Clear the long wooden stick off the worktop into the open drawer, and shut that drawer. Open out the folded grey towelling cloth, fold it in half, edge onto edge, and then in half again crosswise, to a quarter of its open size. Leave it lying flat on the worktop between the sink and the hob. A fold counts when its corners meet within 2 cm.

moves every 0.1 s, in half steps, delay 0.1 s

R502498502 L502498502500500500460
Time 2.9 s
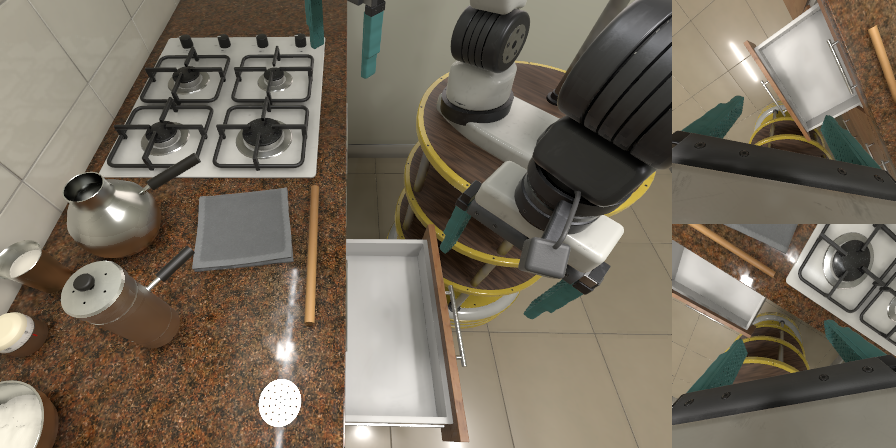C558 R498582384500600500430500572110e564505443 L544599293500600500430500572110e613512345

L488506510500494500460
L465516521500486500460
L445528535500480500460
L433536542500474500460
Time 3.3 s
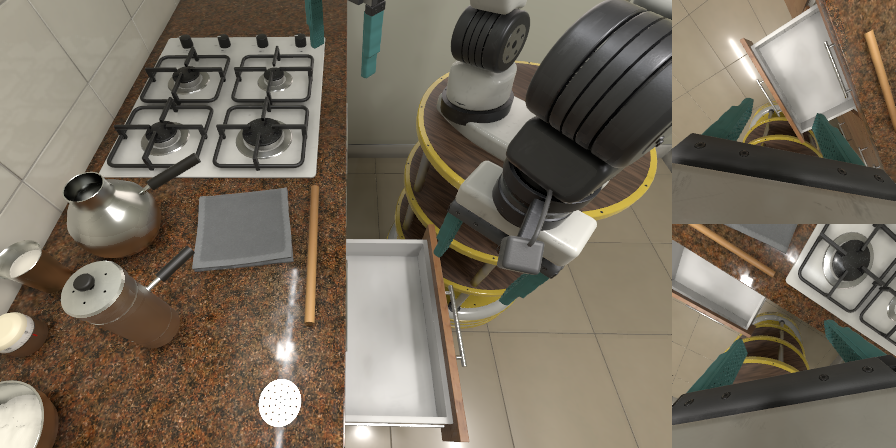C558 R498582384500600500430500572110e564505443 L539602296500600500425500567074e611513344

L425538546500472500470
L423538548500470502500
L425538548498470502500
L427538546500470500500
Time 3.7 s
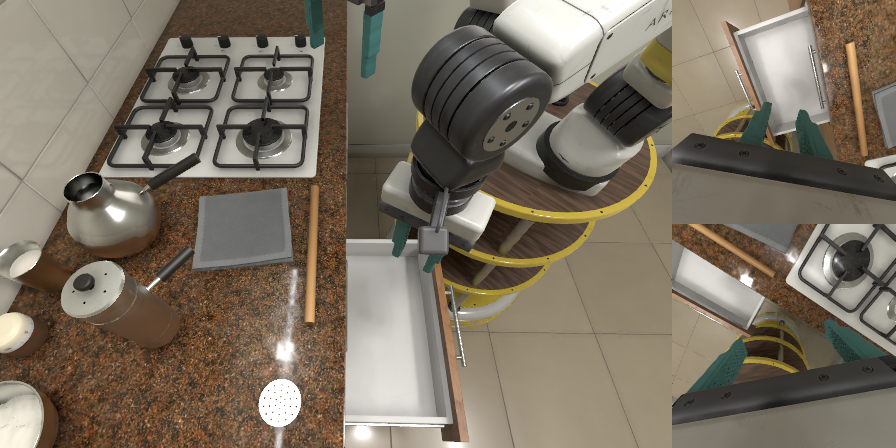C558 R498582384500600500430500572110e564505443 L522610306500600500413500549036e599517344

L423540546500470502500
R502500500 L423540546500470502500
L425538548500470500500
L425538546500470500500
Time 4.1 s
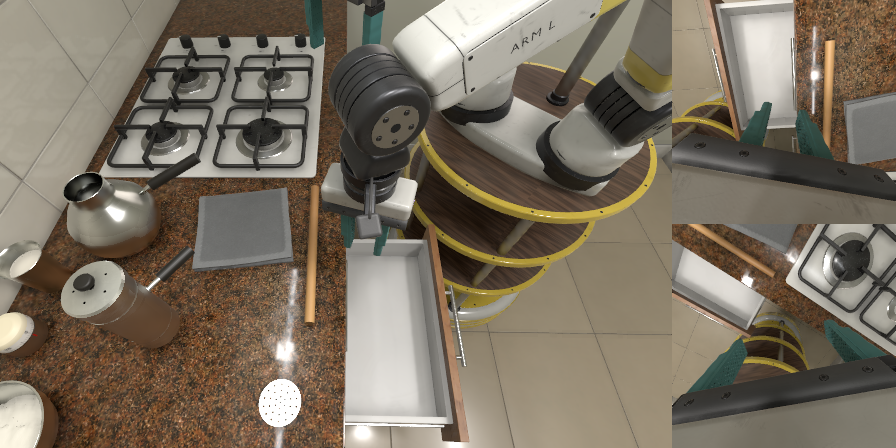C558 R498582384500600500430500572110e564505443 L505619316501600500404500528036e585523346

L427538546498472502500
L427538544498472502500
L439532538500476502500
L455522527500482502500
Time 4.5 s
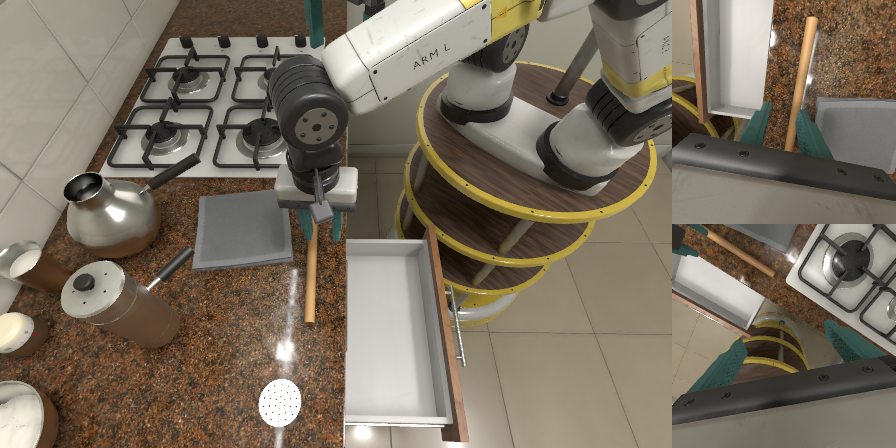C558 R498582384500600500430500572110e564505443 L488628326501600500400501506036e570533351

L476510515500490502500
L492504506
hold
hold
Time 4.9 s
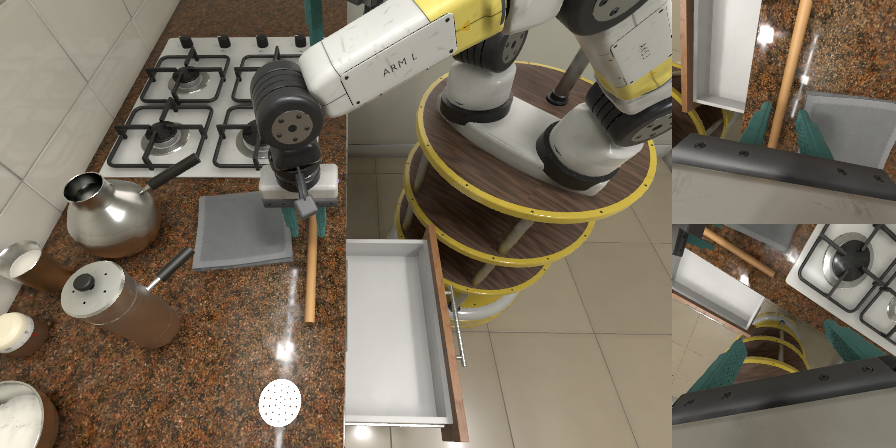C558 R498582384500600500430500572110e564505443 L483630329500600500400500500036e564537353

hold
hold
L504498500
L506496500
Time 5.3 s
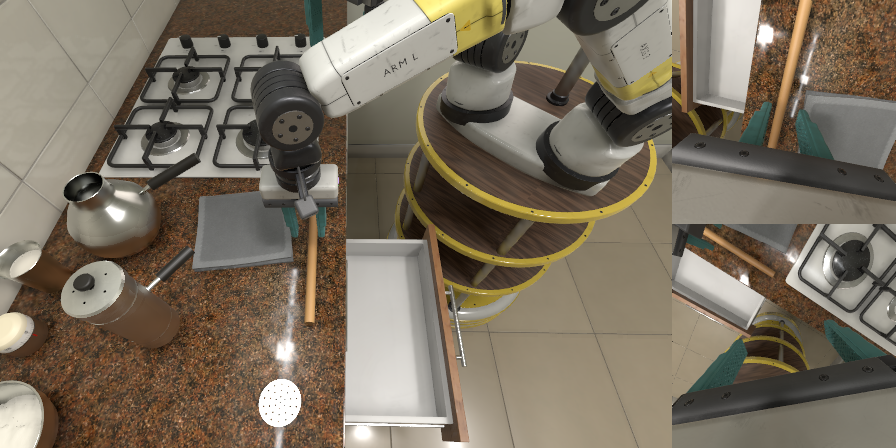C558 R498582384500600500430500572110e564505443 L483630329500600500400500500036e564537353

hold
hold
L504504500
L504532500
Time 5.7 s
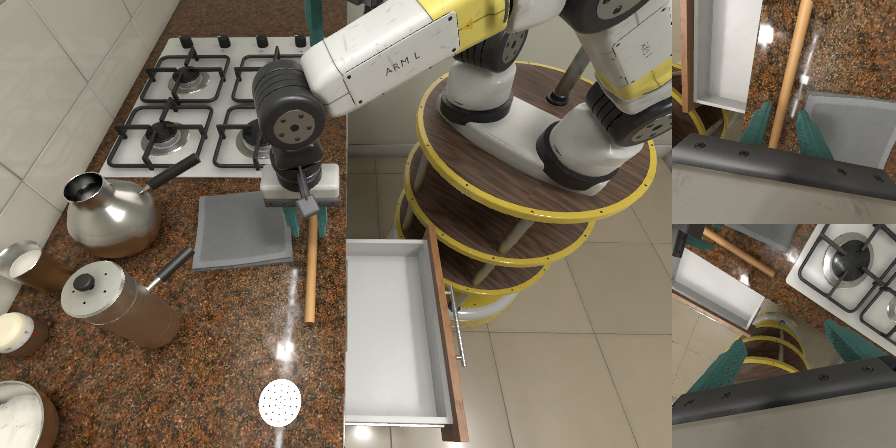C558 R498582384500600500430500572110e564505443 L483630329500600500400500500036e565537353

L504560500
L504570500
L502562500
L502546500
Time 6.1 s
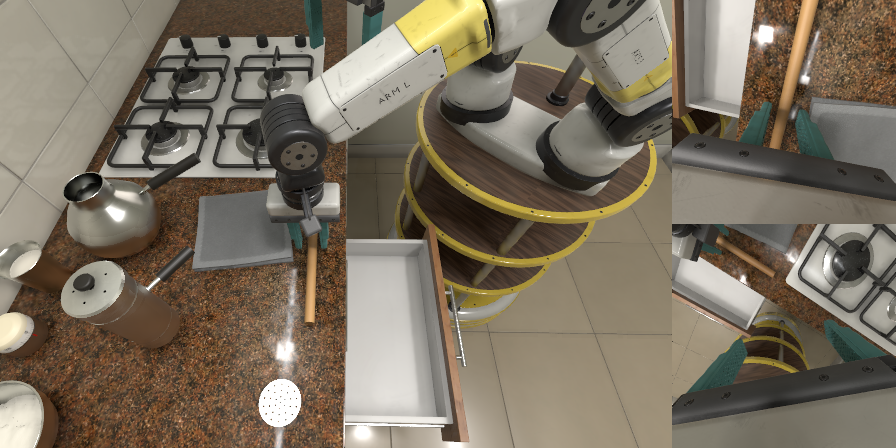C558 R498582384500600500430500572110e564505443 L483643329500600500400500500036e562540352

L504532500
L504516500
hold
hold
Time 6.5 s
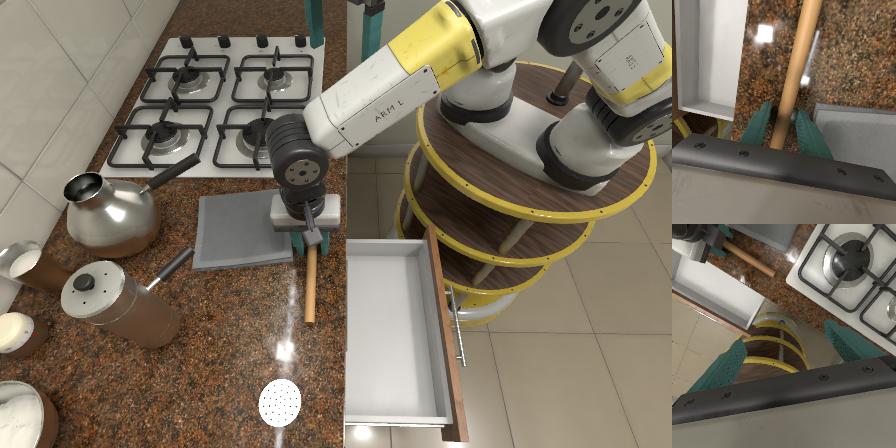C558 R498582384500600500430500572110e564505443 L483648329500600500400500500036e560542351

L504502500500500500464
hold
hold
hold
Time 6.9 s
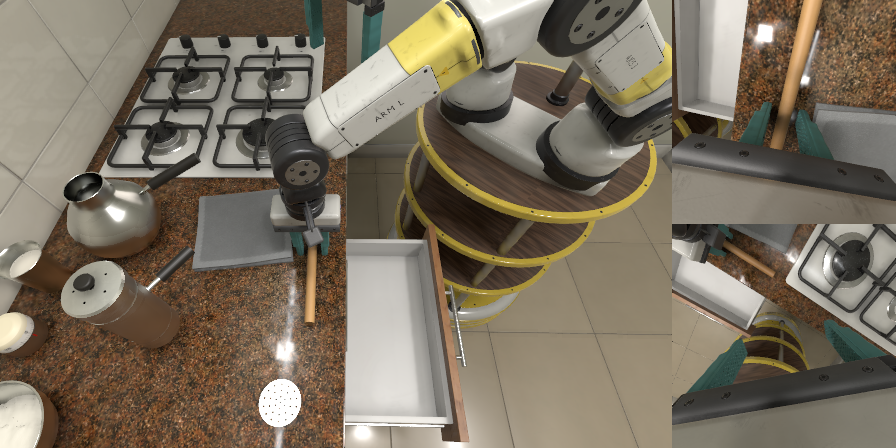C558 R498582384500600500430500572110e564505443 L483648329500600500400500500026e560543351

hold
hold
hold
hold
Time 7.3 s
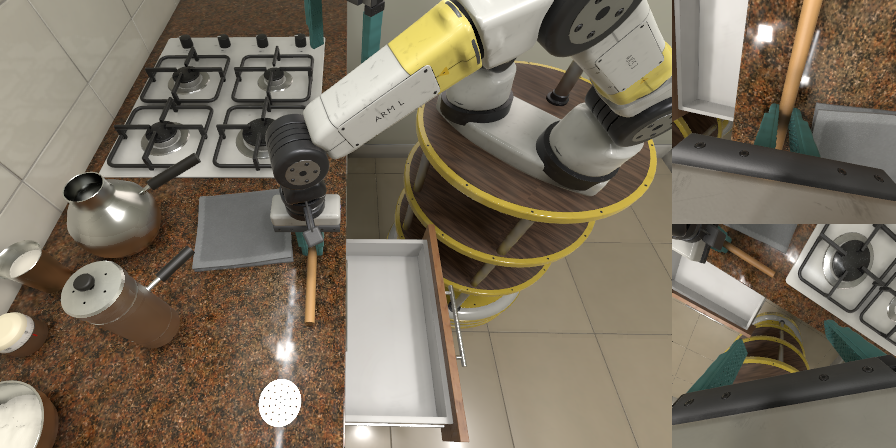C558 R498582384500600500430500572110e564505443 L483648329500600500400500500016e560542351

L504472500
L510444498
L534434487
L565450474
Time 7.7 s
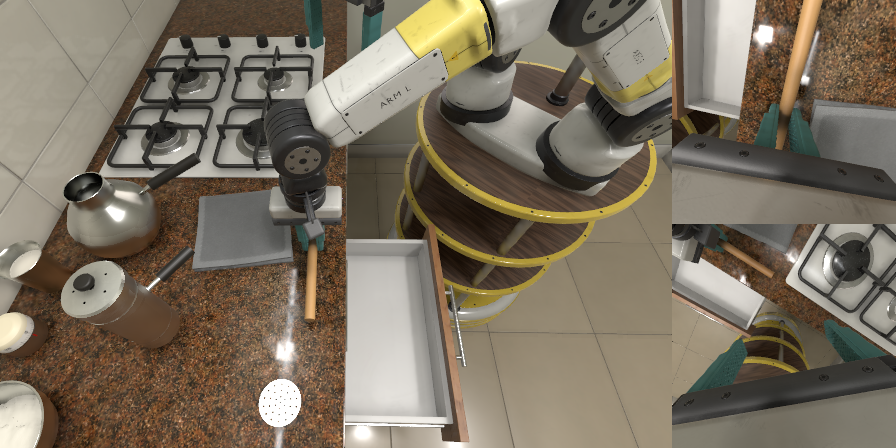C558 R498582384500600500430500572110e564505443 L485641328500600500400500500016e562540352

L587472464
L597492460
L599500461
L599504461500502500500
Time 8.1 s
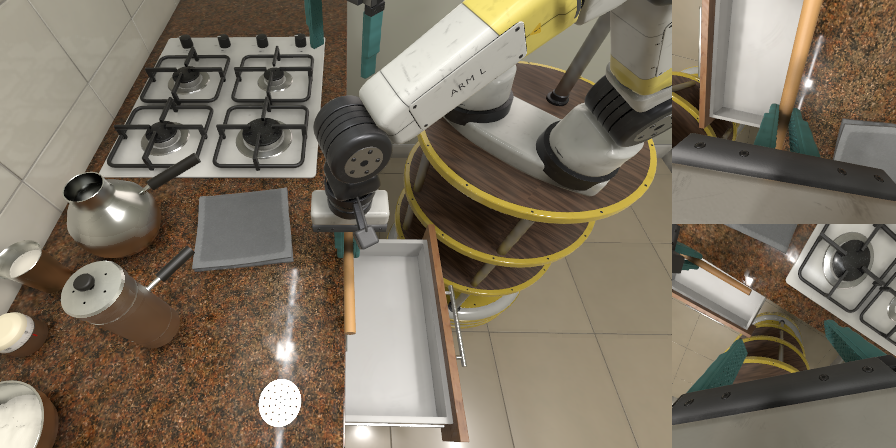C558 R498582384500600500430500572110e564505442 L504636320500600500400500500016e575529349

L595518460
L585538464
L561566476
L536588487
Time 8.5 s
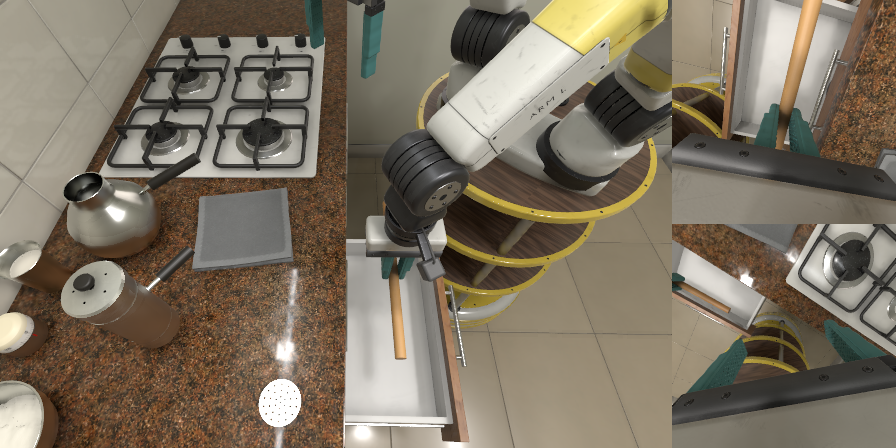C558 R498582384500600500430500572110e564505442 L522643312499600500400499501016e586523345

L518600494
L506602498
L502602500
L502602502
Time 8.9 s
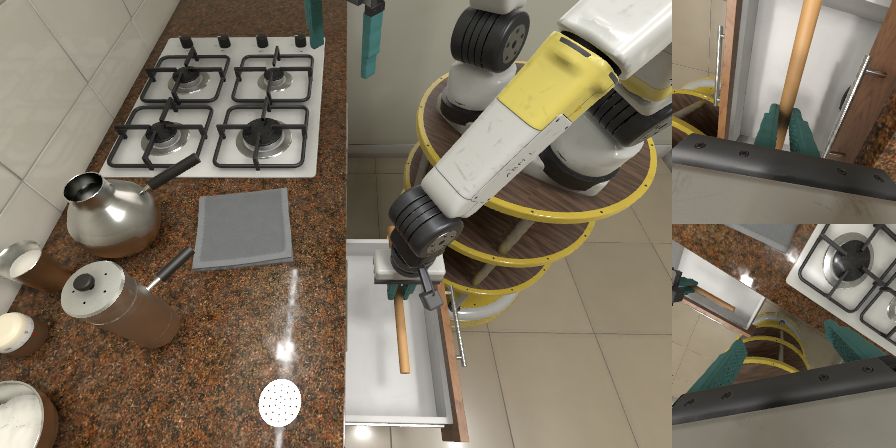C558 R498582384500600500430500572110e564505443 L526665311500600500400500501016e579530340

L502602502
L502602500
L500602500
L500602502
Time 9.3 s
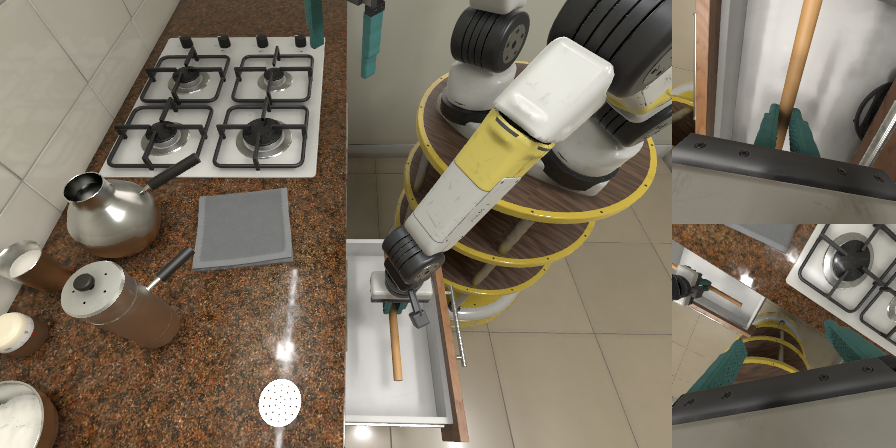C558 R498582384500600500430500572110e564505443 L526688311500600500400500501016e568544335

L502602502
L502598500
L502582500
L502562502
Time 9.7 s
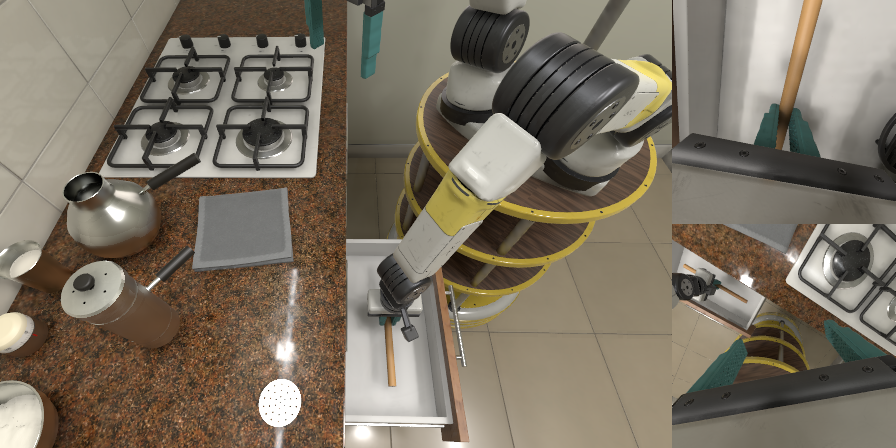C558 R498582384500600500430500572110e564505443 L526711311500600500400500501016e559561330

L502544500
L502532500500500500520
L502516500
hold
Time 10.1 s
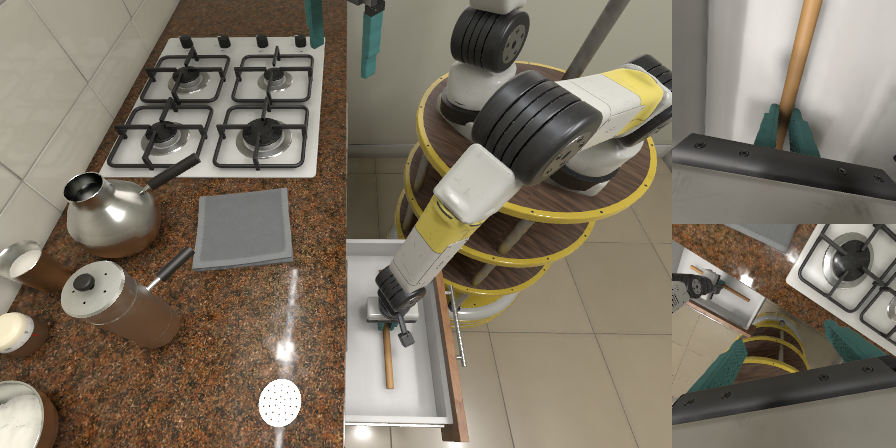C558 R498582384500600500430500572110e564505443 L526720311500600500400500501016e556570328

hold
hold
hold
hold
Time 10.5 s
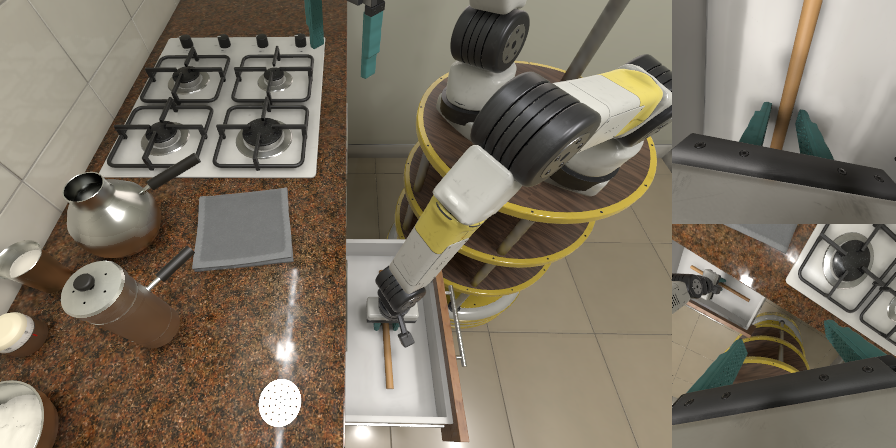C558 R498582384500600500430500572110e564505443 L526720311500600500400500501036e555571328

hold
L500500500
L500494500
L502468500500502502500e514476494
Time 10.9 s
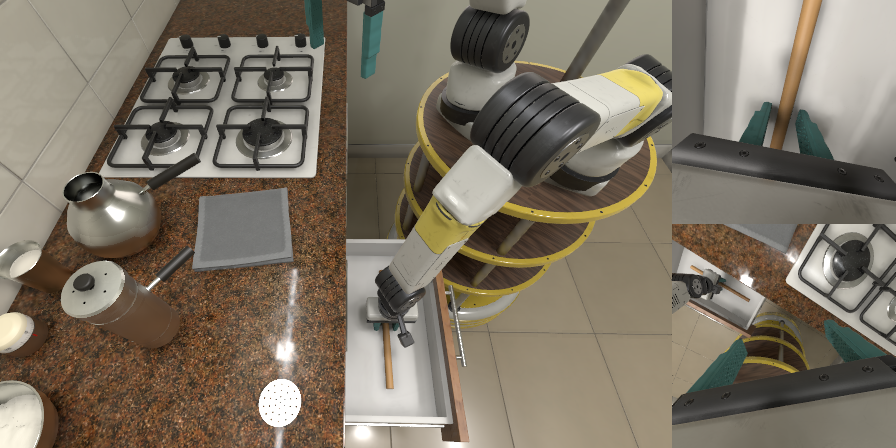C558 R498582384500600500430500572110e564505443 L526720311500600500400500501036e555571328

L502440500498506502500e522450501
L500424500494518506500e526436511
L498420500492528508500e528430517
L498422498490532510500
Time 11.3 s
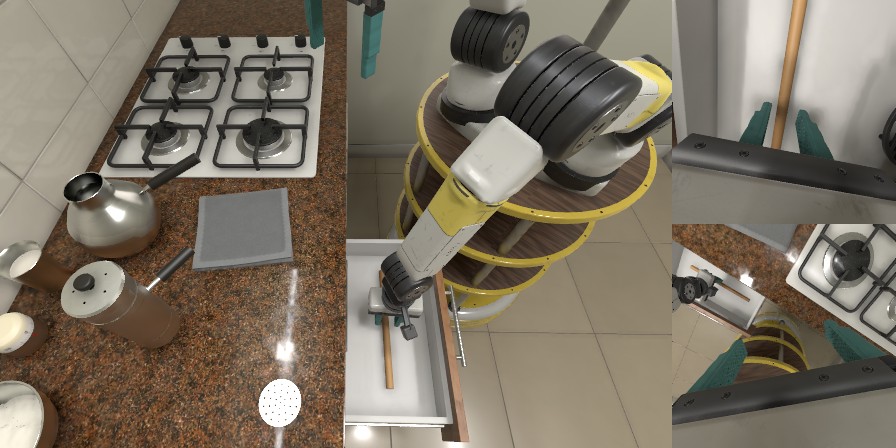C558 R498582384500600500430500572110e564505443 L525707311497600497401497510036e559561329

L498424496490534510500
L502426498490534510500
L506432500490534512500
L522446499490534512500
